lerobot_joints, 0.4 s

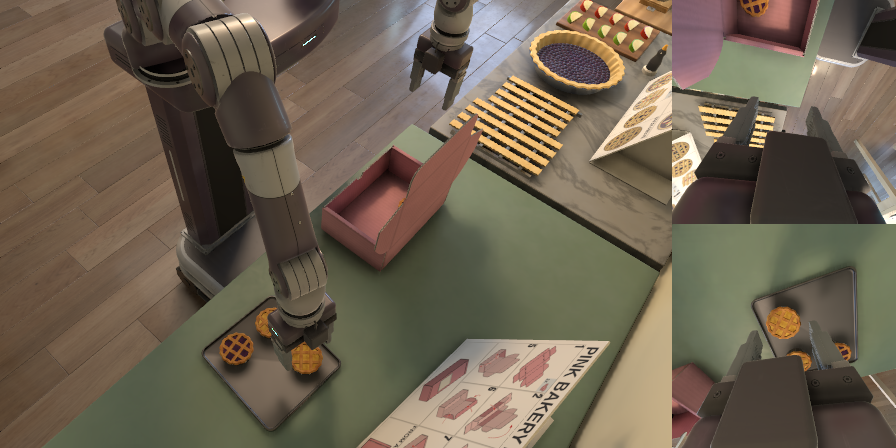R joints 19 59 13 77 2 25 -9, 523 -344 68, 9 -1 -100, -21 -98 -1, 69. L joints 0 15 28 112 0 25 -89, 384 189 202, -1 0 -100, -100 -1 1, 70. Torso joints 787. Base. Camera 734 -598 876, -34 48 -81, 76 65 7
{"right_j1.pos": 18.9, "right_j2.pos": 59.0, "right_j3.pos": 13.4, "right_j4.pos": 77.0, "right_j5.pos": 2.2, "right_j6.pos": 25.2, "right_j7.pos": -8.5, "right_grip.pos": 73, "left_j1.pos": 0.1, "left_j2.pos": 15.5, "left_j3.pos": 27.6, "left_j4.pos": 111.7, "left_j5.pos": -0.1, "left_j6.pos": 25.4, "left_j7.pos": -89.3, "left_grip.pos": 74, "t1.pos": 787.4, "forward.pos": 0.0, "left.pos": 0.0, "turn_left.pos": 0.0}

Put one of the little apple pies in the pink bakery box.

{"right_j1.pos": 19.1, "right_j2.pos": 59.3, "right_j3.pos": 13.4, "right_j4.pos": 76.7, "right_j5.pos": 1.8, "right_j6.pos": 24.9, "right_j7.pos": -8.2, "right_grip.pos": 73, "left_j1.pos": 0.1, "left_j2.pos": 15.5, "left_j3.pos": 27.6, "left_j4.pos": 111.7, "left_j5.pos": -0.2, "left_j6.pos": 25.5, "left_j7.pos": -89.2, "left_grip.pos": 74, "t1.pos": 787.4, "forward.pos": -0.1, "left.pos": -0.2, "turn_left.pos": 0.0}
